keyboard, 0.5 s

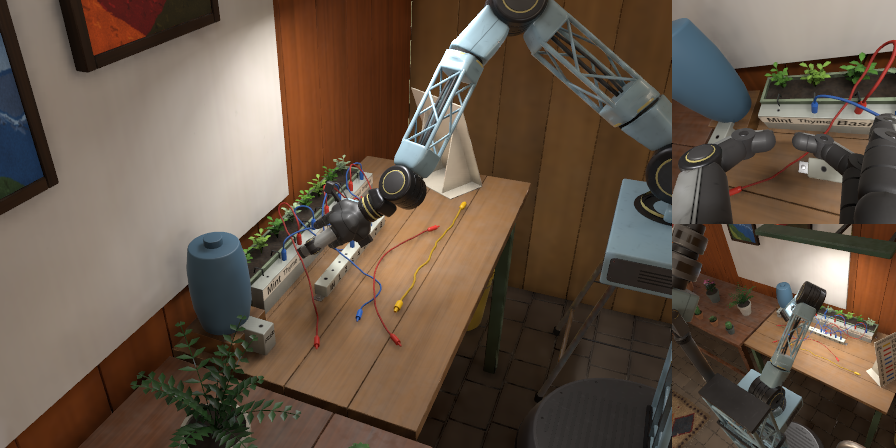R -98 802 1237, -80 60 8, 30 28 91, 19, tips 0 -22 158, 30 119 162, 0 20 160, -30 122 159. Base. Camera 1750, -2 51 86, 100 3 0

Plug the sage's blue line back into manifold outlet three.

> d27 r13 s19 k8 q10 l13 index 0 -2 2
